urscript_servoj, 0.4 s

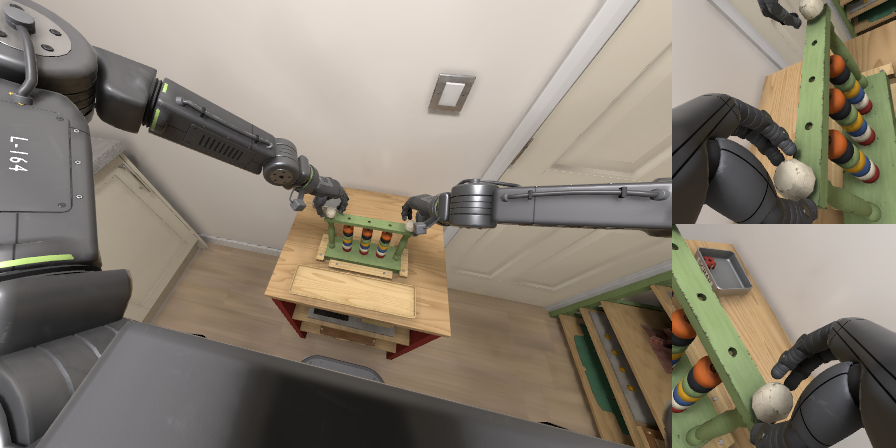R joints 107 42 -126 121 47 -45 75, 486 -104 1010, 0 0 -100, 90 43 0, 36, tips 13 15 105, 20 64 106, 5 63 105, -9 34 54, -19 34 49. L joints 120 34 -146 113 91 -11 15, 487 104 1009, 0 1 -100, -55 84 1, 36, tips 13 -15 104, 20 -63 105, 6 -63 105, -8 -34 55, -18 -34 49. Torso joints 807. Base. Head 12 54. Camera 125 13 1467, 57 12 -81, 21 -98 0
servoj([1.8698, 0.7315, -2.1998, 2.1166, 0.8277, -0.7879, 1.3129]) # right
rq_move(141) # right
set_thumb([0.013, 0.015, 0.105]) # right
set_index([0.020, 0.064, 0.106]) # right
set_middle([0.005, 0.063, 0.105]) # right
set_ring([-0.009, 0.034, 0.054]) # right
set_little([-0.019, 0.034, 0.049]) # right
servoj([2.1019, 0.5968, -2.5510, 1.9661, 1.5833, -0.1908, 0.2669]) # left
rq_move(142) # left
set_thumb([0.013, -0.015, 0.104]) # left
set_index([0.020, -0.063, 0.105]) # left
set_middle([0.006, -0.063, 0.105]) # left
set_ring([-0.008, -0.034, 0.055]) # left
set_little([-0.018, -0.034, 0.049]) # left
set_torso([0.807])
set_base([0.000, 0.000, 0.0000])
set_head([0.2097, 0.9437])

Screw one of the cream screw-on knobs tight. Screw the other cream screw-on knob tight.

servoj([1.8981, 0.7667, -2.2455, 2.0417, 1.0822, -0.5269, 0.7839]) # right
rq_move(140) # right
set_thumb([0.013, 0.014, 0.105]) # right
set_ring([-0.009, 0.034, 0.056]) # right
set_little([-0.018, 0.033, 0.050]) # right
servoj([1.9465, 0.7247, -2.3090, 2.0736, 0.9261, -0.5598, 1.0705]) # left
rq_move(143) # left
set_base([0.000, 0.000, -0.0001])
